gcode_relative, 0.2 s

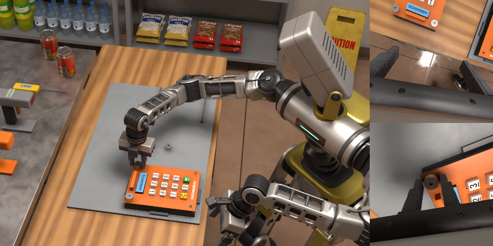R 487 -383 66, 0 0 -100, -59 81 0, 31. L 540 64 234, 33 -27 -90, -64 -77 0, 110. Base. Camera 1146 654 1472, -45 -55 -70, -79 61 3

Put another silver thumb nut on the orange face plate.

T1 G91 G1 X-0.2 Y-0.1 Z2.5 A0.0 B0.0 C0.0 S37.5
